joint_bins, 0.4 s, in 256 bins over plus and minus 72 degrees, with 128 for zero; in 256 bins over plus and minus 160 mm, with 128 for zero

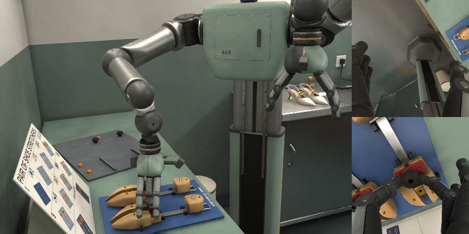R joints 74 25 -90 78 -77 -15 121, 579 -125 920, 6 2 -100, 93 35 6, 23, tips 0 -20 144, 23 78 145, 0 20 146, -23 78 145. L joints 138 41 -130 111 -73 30 -118, 498 256 1207, 0 0 -100, 0 -100 0, 126, tips 0 76 145, 23 -74 147, 0 -74 147, -23 -74 147. Torso joints 856. Base. Camera 1325 354 1429, -85 -45 -29, -45 89 -4

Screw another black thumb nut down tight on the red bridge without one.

129 126 126 128 127 127 179 19 128 111 135 128 128 128 128 152 141 128 128 128 128 128 128 128 128 128 128 255 128 128 128 128 128 128 128 128 128 128 128 128 128 128 128 128
